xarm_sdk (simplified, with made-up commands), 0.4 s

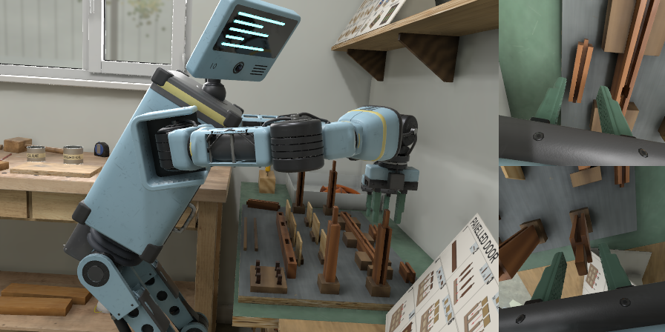R 562 -279 206, 0 0 -100, 100 1 0, 41. L 658 125 103, -1 0 -100, -99 14 1, 40. Base. Camera 226 -1318 504, 1 98 -18, 100 0 6
right.set_servo_cartesian([562.0, -278.5, 206.2, 179.8, 0.1, 90.3])
right.set_gripper_position(320)
left.set_servo_cartesian([657.9, 125.0, 102.8, 179.7, 0.0, -97.9])
left.set_gripper_position(308)
base.move(0.0, 0.0, 0.0)

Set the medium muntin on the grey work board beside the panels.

right.set_servo_cartesian([562.0, -278.3, 206.3, 179.9, 0.1, 90.3])
left.set_servo_cartesian([662.2, 128.3, 73.4, 179.8, -0.1, -95.4])
base.move(-0.1, 0.0, 0.0)
